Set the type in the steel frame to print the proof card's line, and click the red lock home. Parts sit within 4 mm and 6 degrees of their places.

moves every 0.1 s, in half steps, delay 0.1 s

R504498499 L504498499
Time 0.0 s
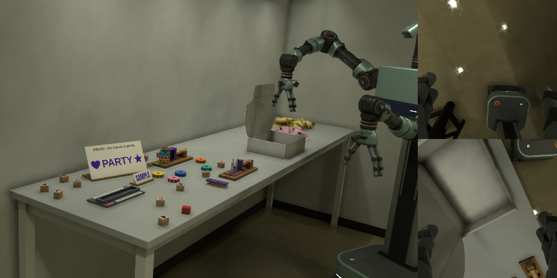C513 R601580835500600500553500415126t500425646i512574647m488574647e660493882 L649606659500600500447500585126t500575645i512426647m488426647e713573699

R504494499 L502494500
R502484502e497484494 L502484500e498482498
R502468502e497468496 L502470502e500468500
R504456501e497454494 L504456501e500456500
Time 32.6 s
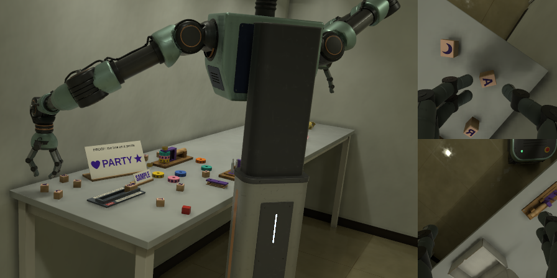C513 R618545740500600500405500470126t500425646i512574647m488574647e649458672 L363628633500600500400500504038t500528645i512473646m488473647e414543579

L502544498500502500500
L500536498t500492500i500508500m500508500
L500520500t500499500i500501500m500501500
L502508498500500502500t500495499i500504499m500504499
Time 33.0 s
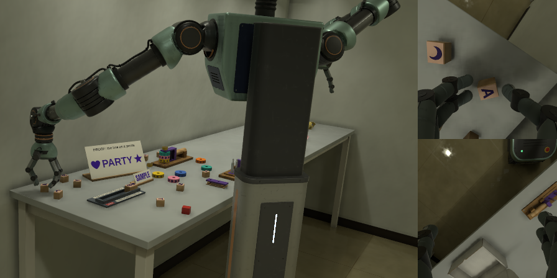C513 R618545740500600500405500470126t500425646i512574647m488574647e649458672 L363636633501600500400501505031t500525645i512476646m488476647e417549583

L502502498t500496500i500505500m500505500
Li500504500m500505500
Lt500497501i500504501
Lt500496500i500504500m500505500
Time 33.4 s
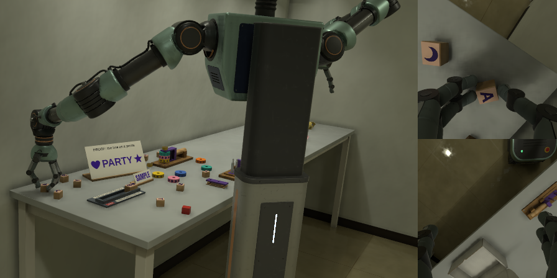C513 R618545740500600500405500470126t500425646i512574647m488574647e649458672 L363637633500600500400500505024t500521645i512480646m488480647e417549583

Lt500498499i500501499m500502499
Lt500494497i500503498m500505498
Lt500491496i500505498m500508497
hold
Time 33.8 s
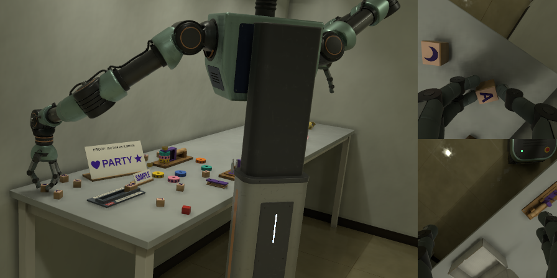C513 R618545740500600500405500470126t500425646i512574647m488574647e649458672 L363637633500600500400500505020t500519645i512484645m488480647e417549583

L502498498i500504499m500509497
Lt500493498m500510497
hold
hold
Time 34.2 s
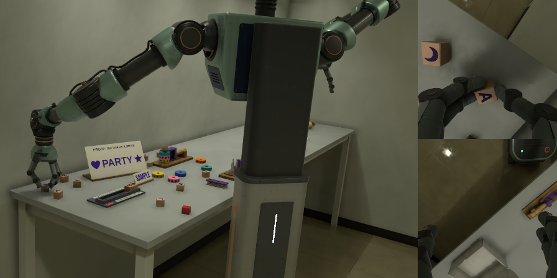C513 R618545740500600500405500470126t500425646i512574647m488574647e649458672 L363637633500600500400500505017t500518644i512488644m488480647e417549583

L502484498
L506466499500502500500
L520438507502510502500
L540418517502518502500
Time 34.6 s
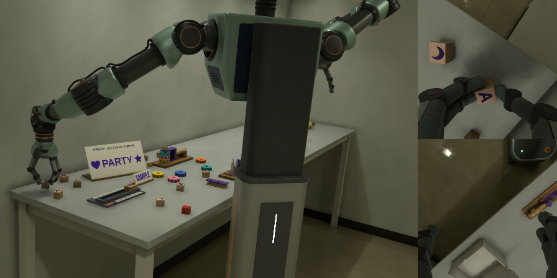C513 R618545740500600500405500470126t500425646i512574647m488574647e649458672 L365631633499600500400499507017t500518644i512488644m488480647e415544578

L572430527503528504500
L602458534503536504500
L620482530503540504500
L624494523501542506500
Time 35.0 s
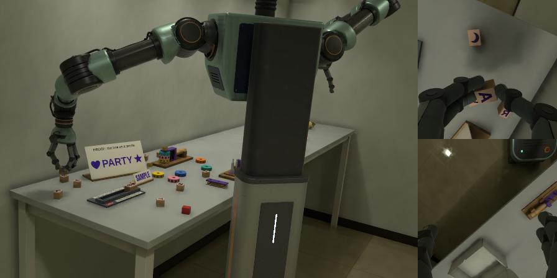C513 R618545740500600500405500470126t500425646i512574647m488574647e649458672 L383621640496600502405496531017t500518644i512488644m488480647e410530570

L629498515501542506500
L629498504503542506500
L629500492503542506500
L627504482501542506500
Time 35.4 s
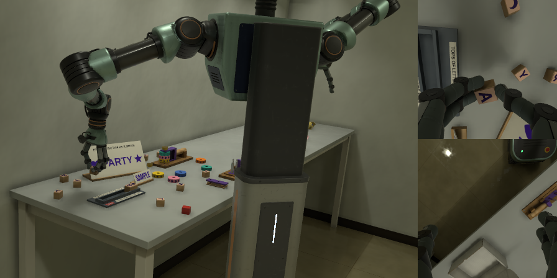C513 R618545740500600500405500470126t500425646i512574647m488574647e649458672 L411621641492600505419491559017t500518644i512488644m488480647e413532565

L614512477499538506500
L597520474499536506500
L561520480499524504500
L532516488498514500500
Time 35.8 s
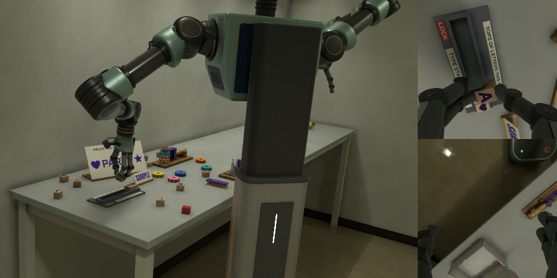C513 R618545740500600500405500470126t500425646i512574647m488574647e649458672 L430624637489599507437487576017t500518644i512488644m488480647e430548556

L511508494
L502502498
hold
hold
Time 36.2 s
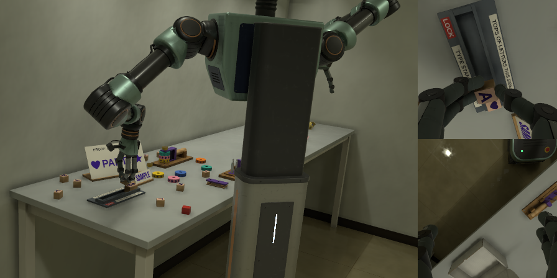C513 R618545740500600500405500470126t500425646i512574647m488574647e649458672 L432625636490599507439488578017t500518644i512488644m488480647e432550555

L500508498502500502500
L498516498
L498524498i500501500m500511496
L498524500
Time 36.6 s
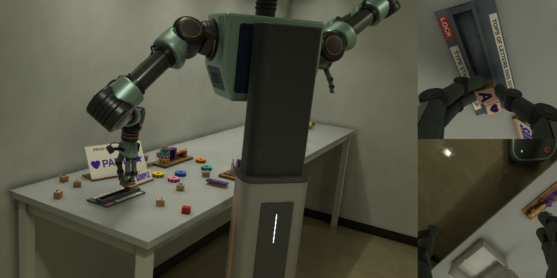C513 R618545740500600500405500470126t500425646i512574647m488574647e649458672 L432629636489599507439487578017t500518644i512488644m488480647e436553554

L500522498
L502516498
L503512495
L503506495
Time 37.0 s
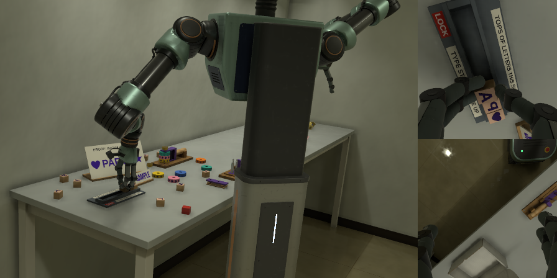C513 R618545740500600500405500470126t500425646i512574647m488574647e649458672 L432633636489599507439487578016t500518644i512489644m488480646e440556554

L502508500494500489500
L497510507488500480500
L496510511485500476500
L498504511488500480500
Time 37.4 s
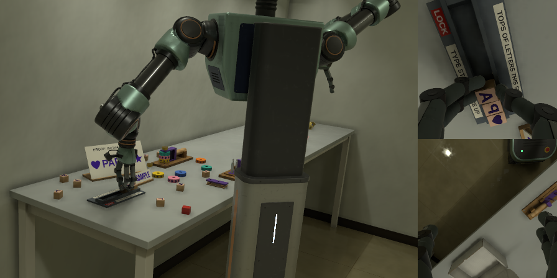C513 R618545740500600500405500470126t500425646i512574647m488574647e649458672 L432635637500600501438499578016t500518644i512489644m488481646e438559560

L501500506494502489500
L500498500
L502498498500500498500
hold
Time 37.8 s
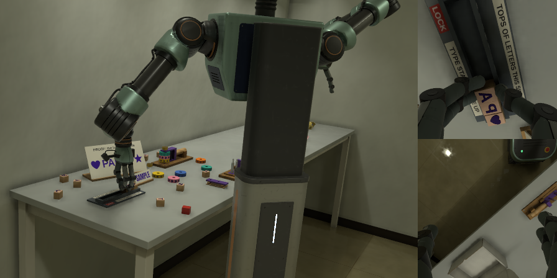C513 R618545740500600500405500470126t500425646i512574647m488574647e649458672 L432635638505600498439505579016t500518644i512489644m488480646e438560562

hold
L500500500t500495499m500508498
L500500498t500498499m500503499
Lt500501500i500499500m500499500
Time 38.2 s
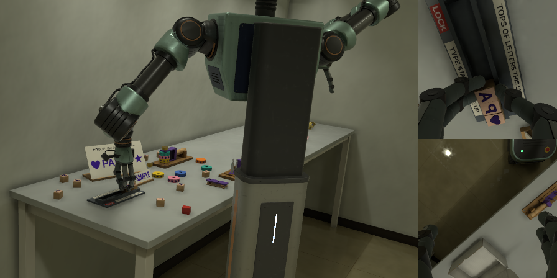C513 R618545740500600500405500470126t500425646i512574647m488574647e649458672 L432635638505600497438505579017t500518645i512489644m488480647e438560562

Lt500502500i500498500m500498500
L500496500t500503500i500496500m500497500
L500490500t500504500i500495500m500496500
L500478498t500507501i500489502m500494500
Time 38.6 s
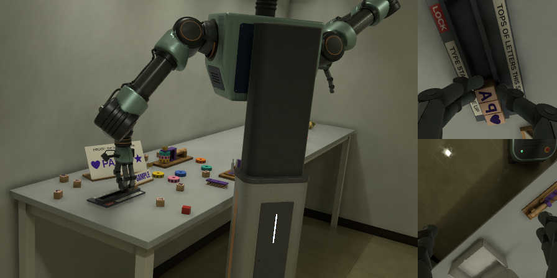C513 R618545740500600500405500470126t500425646i512574647m488574647e649458672 L432634638505600498438505579023t500521645i512486644m488477647e437559562

L496466499500496502500i500489502m500497500
L479444506500480502500i500491502m500498500
L456430514498460502500t500502500i500494501
L422446529498440502500t500502500
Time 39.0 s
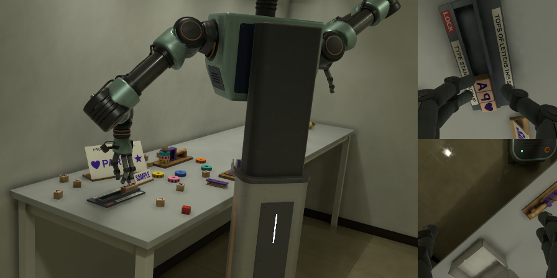C513 R618545740500600500405500470126t500425646i512574647m488574647e649458672 L427624640504600498427504569036t500527646i512475646m488473647e425549563

L394472542498422502500
L375490550499414504500
L368496553499412504500
L364500554501410506500
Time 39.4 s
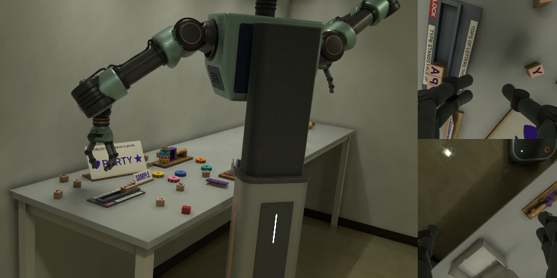C513 R618545740500600500405500470126t500425646i512574647m488574647e649458672 L402620650503600499401503515038t500528646i512473646m488473647e419549575

L371502551501414506500
L384514544501418506500
L399522539501422504500
L435524524499444504500
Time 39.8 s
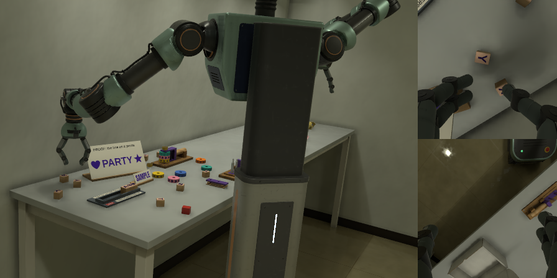C513 R618545740500600500405500470126t500425646i512574647m488574647e649458672 L377623661501600500410502456038t500528646i512473646m488473647e420554595

L470516512499470504500
L490510502500486502500
L498502498
L500498498500500502500
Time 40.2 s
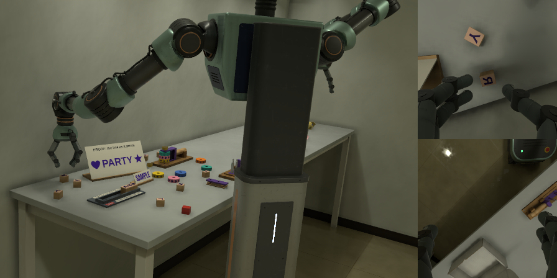C513 R618545740500600500405500470126t500425646i512574647m488574647e649458672 L372625662501600500418501443038t500528646i512473646m488473647e421555600

hold
L502500500
L502504498
L502510498
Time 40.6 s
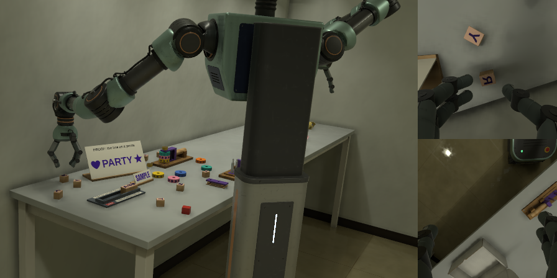C513 R618545740500600500405500470126t500425646i512574647m488574647e649458672 L372625663500600500418500443038t500528646i512473646m488473647e421555600

L502524498
L502534498
L502542498
L500540498t500496500i500504500m500504500
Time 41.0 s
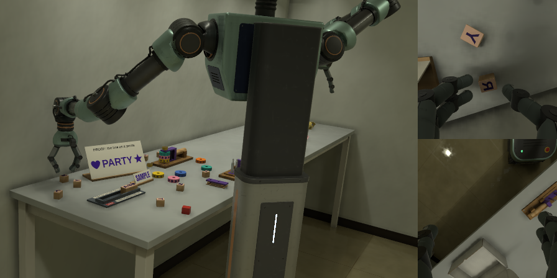C513 R618545740500600500405500470126t500425646i512574647m488574647e649458672 L372632662500600500418500443038t500528646i512473646m488473647e423557603

L502528500t500488500i500511500m500511500
L500512498t500497499i500502499m500503499
L502506498t500498500i500502500m500502500
Lt500496500i500504500m500505500
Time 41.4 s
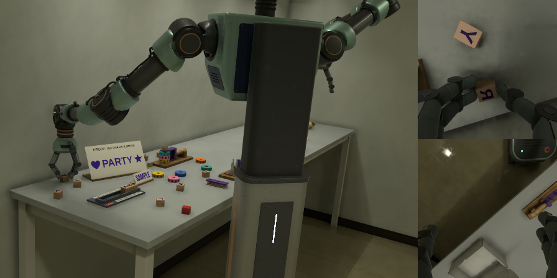C513 R618545740500600500405500470126t500425646i512574647m488574647e649458672 L372637662500600500418500443027t500522645i512478646m488479646e424558605

L500500498t500496500i500504500m500504500
Lt500495500i500504500m500505500
Lt500498499i500501500m500502499
Lt500494498i500502499m500505498
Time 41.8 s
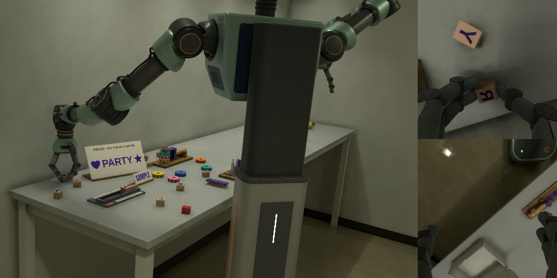C513 R618545740500600500405500470126t500425646i512574647m488574647e649458672 L372637662500600500418500443021t500520646i512482646m488480647e424558605

L502496498t500491496i500505498m500509497
L502484498t500490496i500506498m500510497
L504468497500504500500t500491497
L520440496502520502500m500511497
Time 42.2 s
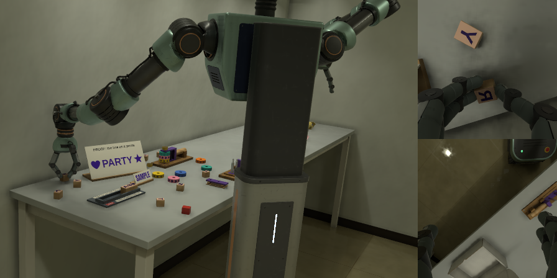C513 R618545740500600500405500470126t500425646i512574647m488574647e649458672 L373634662500600500417500444017t500517644i512487644m488480647e424558603

L539420493503542504500
L571434487503566506500m500512496
L599462484503582507500
L617484482504592509500
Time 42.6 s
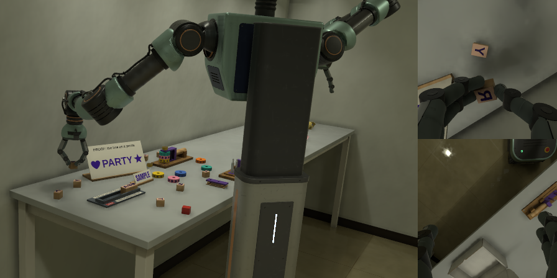C513 R618545740500600500405500470126t500425646i512574647m488574647e649458672 L386622660496600503401496484016t500517645i512488644m488479647e421555586

L625494483502596512500
L627500482500598512500
L623502481500594512500
L615510483499592514500
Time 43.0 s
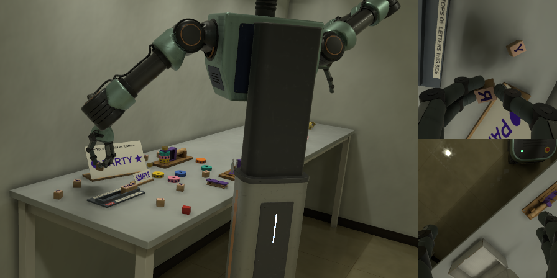C513 R618545740500600500405500470126t500425646i512574647m488574647e649458672 L412621657490599509415487551016t500517645i512488644m488479647e428557573

L597520484497584515500
L565520490498562511500
L533514494497536505500
L512508498498516500500
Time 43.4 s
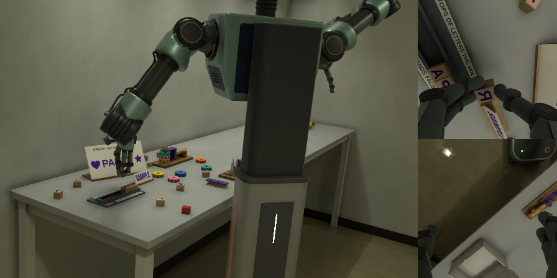C513 R618545740500600500405500470126t500425646i512574647m488574647e649458672 L427625655487598512448483584016t500517645i512488644m488479647e442565568

L502504500
hold
hold
B500500501
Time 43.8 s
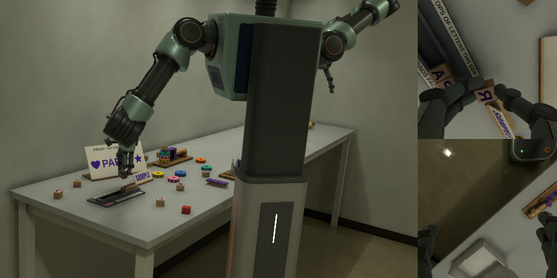C513 R618545740500600500405500470126t500425646i512574647m488574647e649458672 L427626655488598512450483585016t500517645i512488644m488479647e442566568

B496497510
B489491527
B482486542
B480484547
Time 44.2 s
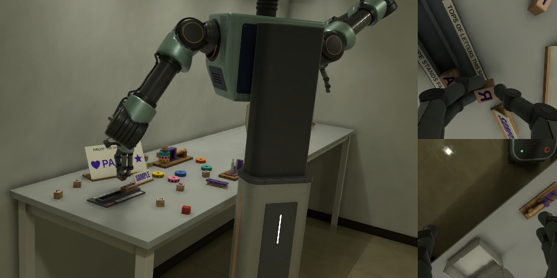C513 R611545743500600500407500463126t500425646i512574647m488574647e648458676 L427626644487599511444484581016t500517645i512488644m488479647e449566558

B483487538
L502498498500500502500 B491493520
hold
Lt500493498m500513496
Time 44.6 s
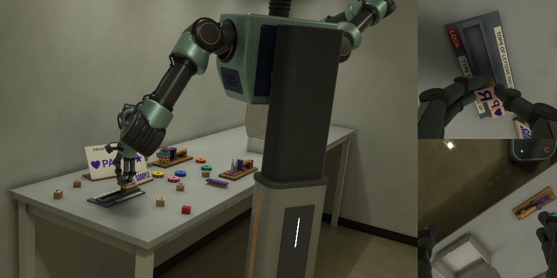C513 R608545742500600500410500456126t500425646i512574647m488574647e647458681 L431625631485598511439482577016t500517645i512488644m488479647e457566549

hold
hold
hold
hold
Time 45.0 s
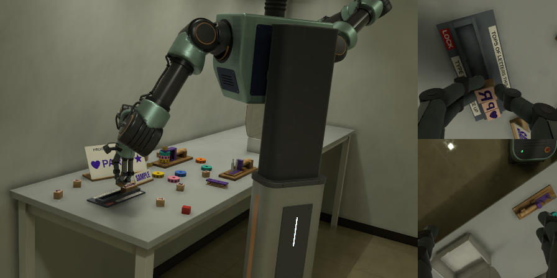C513 R606545744500600500410500457126t500425646i512574647m488574647e647458681 L429626633485598510439483577016t500517645i512488644m488480647e457566549

hold
hold
hold
hold
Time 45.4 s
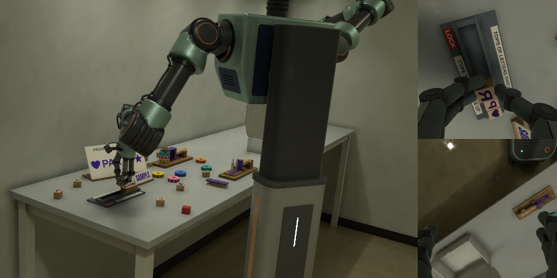C513 R607545744500600500410500457126t500425646i512574647m488574647e647458681 L429626633485598510439483577016t500517645i512488644m488480647e457566549

L499506496502498500500
L497514496
L497522496
L500524498
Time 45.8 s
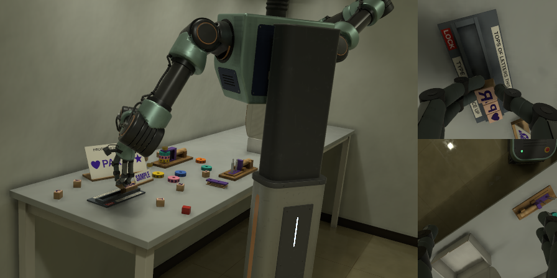C513 R607545743500600500410500457126t500425646i512574647m488574647e647458681 L429629632485598511438482576016t500517645i512488644m488480647e458567549

L500522498
L500518498
L504510497
L506506497500498498500
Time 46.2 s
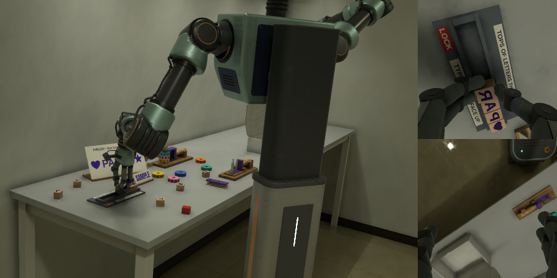C513 R607545744500600500410500457126t500425646i512574647m488574647e647458681 L429633632485598511438482576016t500517645i512488644m488480647e461568550

L502508500494498489500
L495510507488500480500
L496508509485500476500
L498504511488500480500
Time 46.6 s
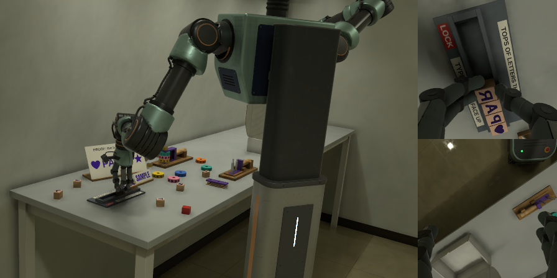C513 R607545743500600500410500457126t500425646i512574647m488574647e647458681 L429635633497600504436495577016t500518645i512488644m488480647e458570556

L499500506494500489500
hold
L502498500500500500500
hold
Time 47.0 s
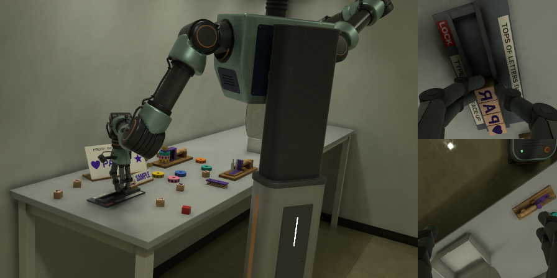C513 R607545743500600500410500457126t500425646i512574647m488574647e647458681 L429635634502600501436501577016t500517645i512488644m488480647e457571560

Li500501500m500514495
Lt500494498m500510496
L500500500t500498499m500504499
Lt500501500i500499500m500499500
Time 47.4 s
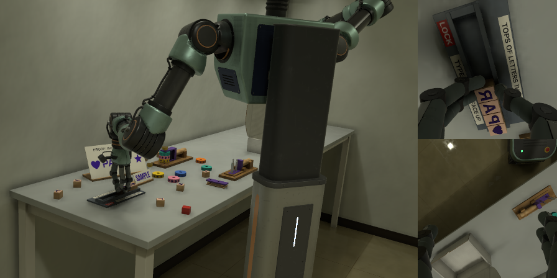C513 R607545743500600500410500457126t500425646i512574647m488574647e647458681 L429635634502600500436501577016t500517645i512489644m488479647e457571560

Lt500502500i500497500m500498500
Lt500504500i500495500m500497500
L500496498t500504500i500494500m500496500
L500490498t500508500i500489501m500494499
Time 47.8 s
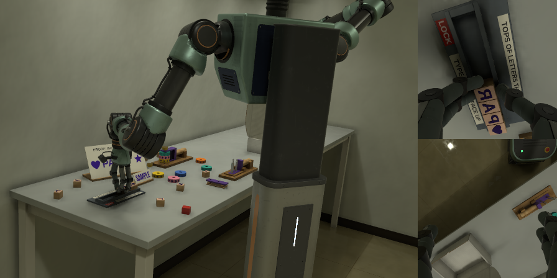C513 R607545744500600500410500457126t500425646i512574647m488574647e647458681 L429635634502600501436501577024t500521645i512485644m488476647e457571560

L501478496i500490502m500496499
L503464495500496500500i500491502m500498500
L517446493500478500500t500502500
L536436487500454500500
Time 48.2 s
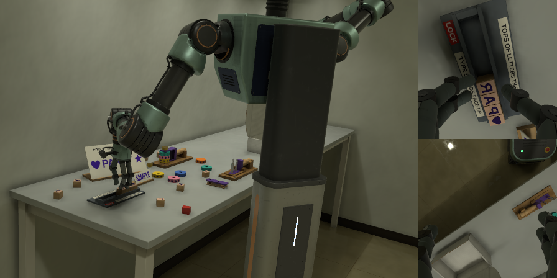C513 R607545743500600500410500457126t500425646i512574647m488574647e647458681 L430628634502600501431501573037t500527645i512475646m488472647e454569557

L565454478498428500500
L588480471498410500500
L604494466498400500500
L608498466498398500500
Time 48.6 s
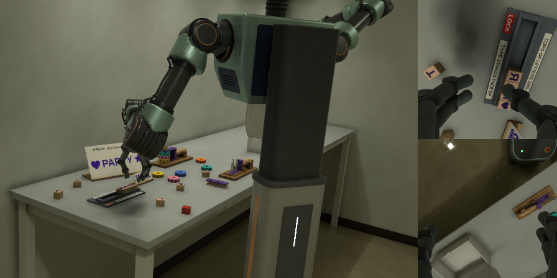C513 R607545743500600500410500457126t500425646i512574647m488574647e647458681 L448622628501600501402501520038t500528645i512474646m488472647e465571551

L598506467498402500500
L580512473500412500500
L555516479500434500500
L528514489500462500500
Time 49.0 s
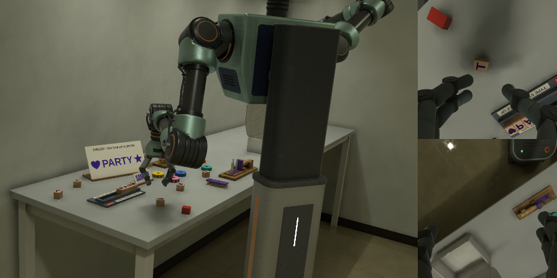C513 R607545743500600500410500457126t500425646i512574647m488574647e647458681 L465624623500600500409500459038t500528645i512474646m488472647e492574548

hold
L502502498500496500500
hold
L500500498
